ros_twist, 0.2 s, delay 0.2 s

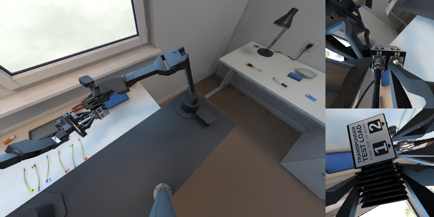R 355 24 249, 51 40 -76, -33 91 26, 60. L 321 70 228, 34 -91 -24, -30 14 -94, 31. Camera -154 -44 752, 41 -34 -85, -64 -77 0

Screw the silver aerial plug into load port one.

right_twist: {linear: {x: 0.000, y: 0.000, z: 0.000}, angular: {x: 0.00, y: 0.00, z: 0.00}}
right_gripper: {position: 0.050}
left_twist: {linear: {x: -0.002, y: 0.001, z: -0.008}, angular: {x: -0.61, y: 1.77, z: 0.48}}
left_gripper: {position: 0.031}
